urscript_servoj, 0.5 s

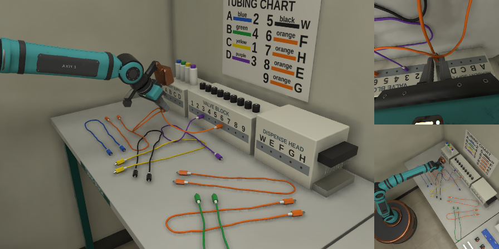R joints 10 13 92 10 37 -16, 907 -131 931, 62 -1 -78, 1 100 0, 13. Camera 196 -1045 1384, 61 68 -42, 73 -68 -3
servoj([0.1821, 0.2207, 1.6141, 0.1782, 0.6467, -0.2796])
rq_move(224)

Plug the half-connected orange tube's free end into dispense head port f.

servoj([0.3508, 0.1289, 1.6607, 0.2847, 0.7197, -0.4524])
rq_move(254)
